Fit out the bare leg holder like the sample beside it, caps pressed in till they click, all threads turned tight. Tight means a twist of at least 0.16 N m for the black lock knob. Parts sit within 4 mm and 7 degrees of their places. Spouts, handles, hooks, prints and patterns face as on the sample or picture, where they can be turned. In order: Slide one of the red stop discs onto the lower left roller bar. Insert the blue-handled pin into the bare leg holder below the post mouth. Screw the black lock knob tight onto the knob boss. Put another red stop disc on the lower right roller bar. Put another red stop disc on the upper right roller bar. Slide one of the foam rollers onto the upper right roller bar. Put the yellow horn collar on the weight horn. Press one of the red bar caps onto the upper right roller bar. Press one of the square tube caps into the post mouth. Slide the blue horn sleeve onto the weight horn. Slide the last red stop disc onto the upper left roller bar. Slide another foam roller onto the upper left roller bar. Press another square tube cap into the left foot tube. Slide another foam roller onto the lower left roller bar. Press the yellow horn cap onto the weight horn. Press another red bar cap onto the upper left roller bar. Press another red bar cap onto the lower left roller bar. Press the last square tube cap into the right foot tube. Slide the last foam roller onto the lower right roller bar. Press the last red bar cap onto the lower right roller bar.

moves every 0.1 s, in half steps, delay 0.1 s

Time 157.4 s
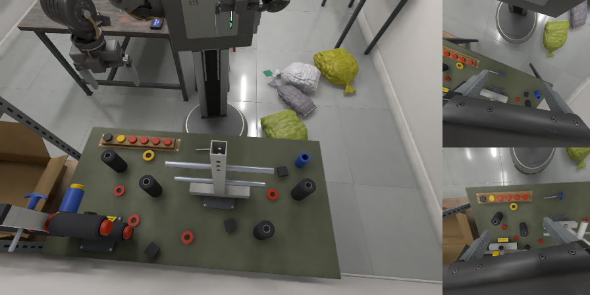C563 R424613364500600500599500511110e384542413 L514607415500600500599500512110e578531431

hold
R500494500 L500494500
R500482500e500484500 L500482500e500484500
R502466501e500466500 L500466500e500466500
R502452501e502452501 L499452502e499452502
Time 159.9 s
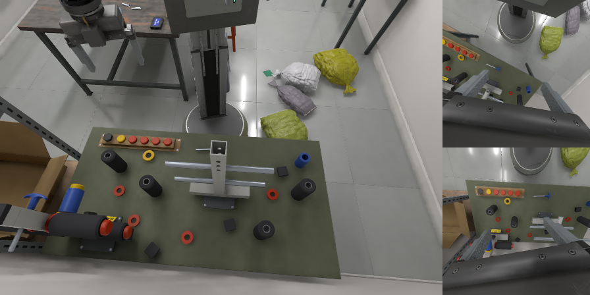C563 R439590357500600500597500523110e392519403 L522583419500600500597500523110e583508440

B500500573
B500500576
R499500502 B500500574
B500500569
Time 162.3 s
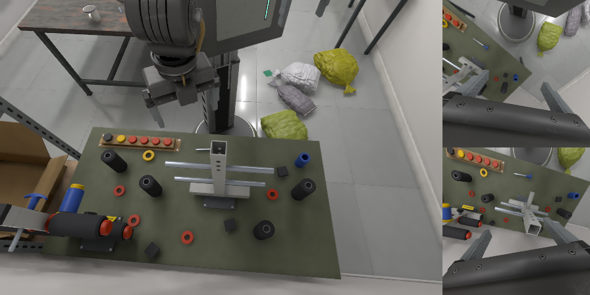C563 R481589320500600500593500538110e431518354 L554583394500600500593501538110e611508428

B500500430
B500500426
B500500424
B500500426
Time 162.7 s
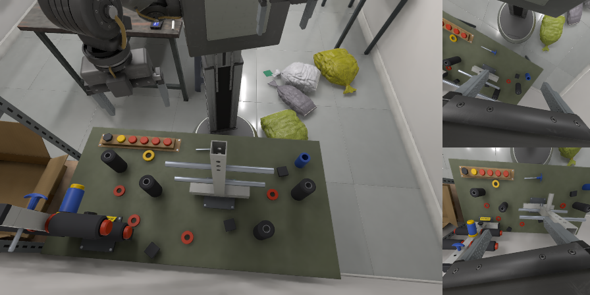C563 R452590327500600500598500518110e412519371 L539584384500600500598500518110e603508408

B500500432
B500500440
B500500450
B500500464
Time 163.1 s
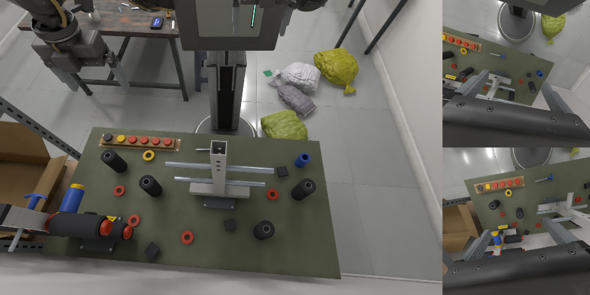C563 R428590341500600500600500499110e396518392 L524583380500600500600500499110e591508390

B500500479
R506498500 L506498502
hold
hold
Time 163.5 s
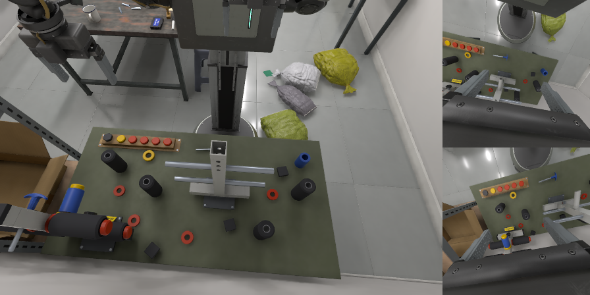C563 R422590345500600500600500493110e392519401 L520583380500600500600500494110e586508384

hold
hold
hold
hold
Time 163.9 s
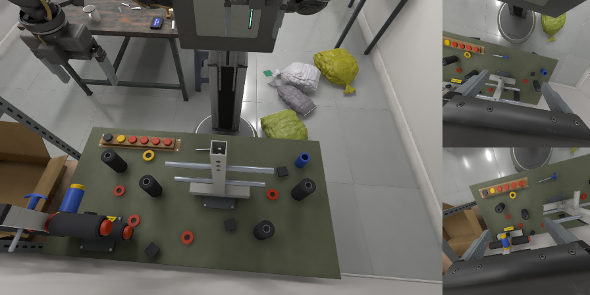C563 R422590345500600500600500494110e392518400 L520583379500600500600500494110e586508384

hold
hold
L508504486497490501460
L514512471496480500460
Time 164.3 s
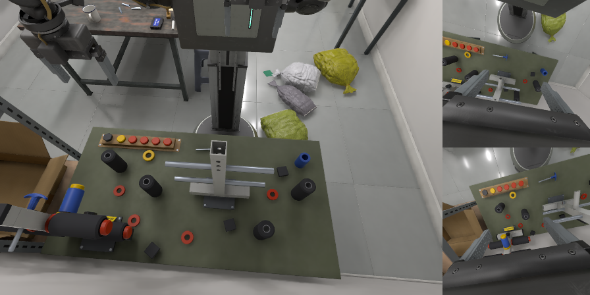C563 R423590345500600500600500494110e392518400 L521583379500600500600500494110e586508384

L525524450490464503460
L534536432488450504463
L537548424487442506500
L537558424486440507500
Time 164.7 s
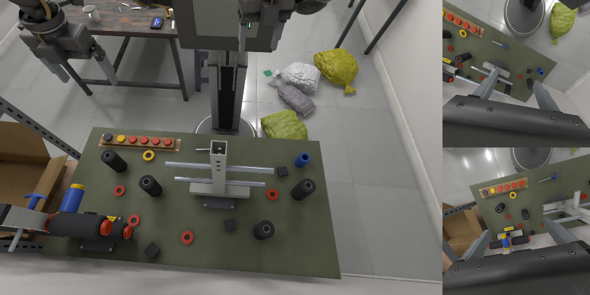C563 R422590345500600500600500494110e392518400 L526589369499600493598503522070e590511381

L535568430484440508500
L532570433484440508500e517536464
L529572438485440511500e512538464
L528574442486440514500e514544460
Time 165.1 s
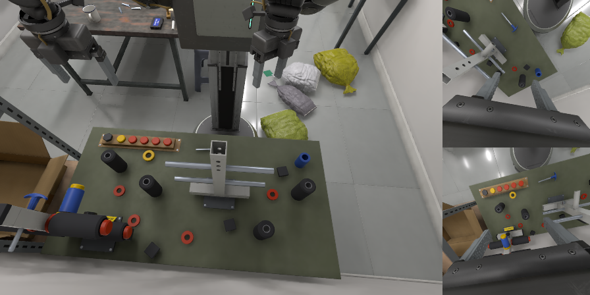C563 R422590345500600500600500494110e392518400 L533602354498598483580512559066e594518373

L527580444485440516500e513552458
L527580444485442516500e508554458
L526582446486442518500e508556460
L526582448485442520500
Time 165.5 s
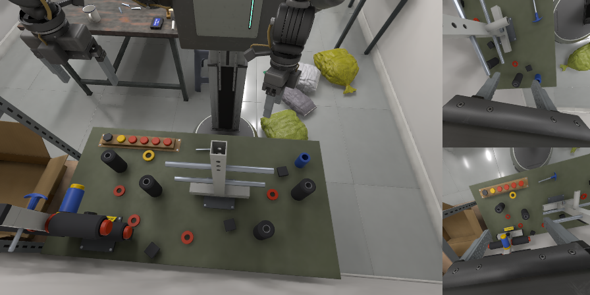C563 R422590345500600500600500494110e392519400 L538618343498596472547526584066e597528365

L522582451485442520500
L523584453487444523500
L521586454486444524500
L521586454486444524500
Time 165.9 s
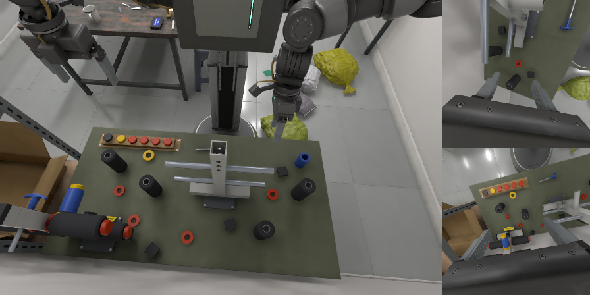C563 R422590345500600500600500494110e392518400 L543635333497593462506538592066e598541357

L520586456487446527500
L519588458486446529500e513582473
L518588460485446531500e513584477
L518588462485448531500e514586482
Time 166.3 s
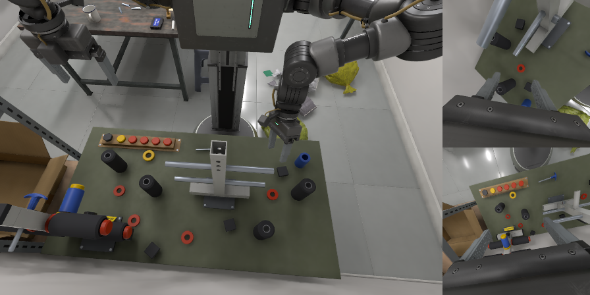C563 R422590345500600500600500494110e392518400 L547653324496588453464543583066e601558350

L518590462486448533500
L518590462488450534500
L517590464488450536500
L514590465488452536500
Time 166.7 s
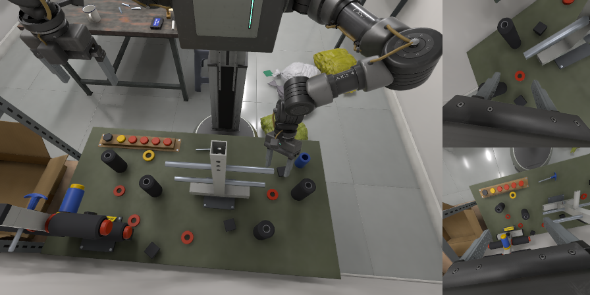C563 R422590345500600500600500494110e392518400 L551671317496583444429537560066e605576348

L513592468487452538500e533600514
L513590468486454540500e534594522
L512590470488454540500
L513584473489458539500
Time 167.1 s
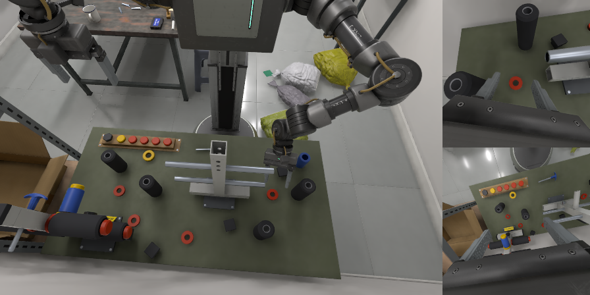C563 R422590345500600500600500494110e392519400 L554690310496576435406519528066e611596350

L509566478489468532500
L506544485491478522500
L501520492495490513500
hold
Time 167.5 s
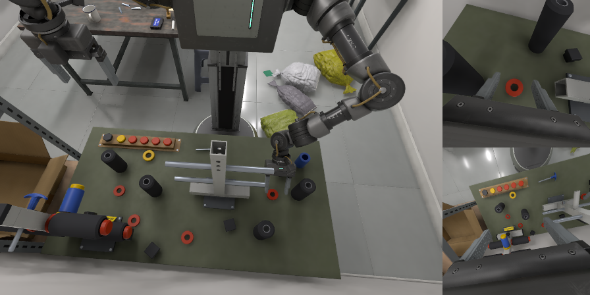C563 R423590345500600500600500494110e392518400 L556703306496571430400501507066e614610355

hold
hold
hold
L498512499
L498526499
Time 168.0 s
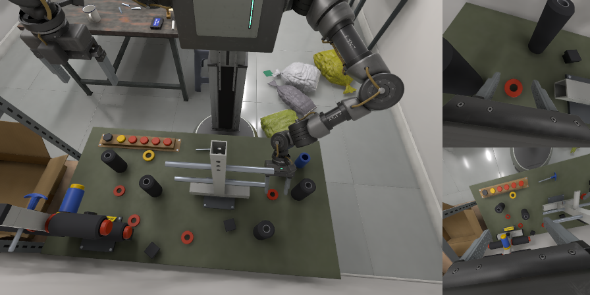C563 R422590345500600500600500494110e392518400 L556703306495571429400500507066e614611355

L496542500
L497548501e489544511
L497542501
L502530501
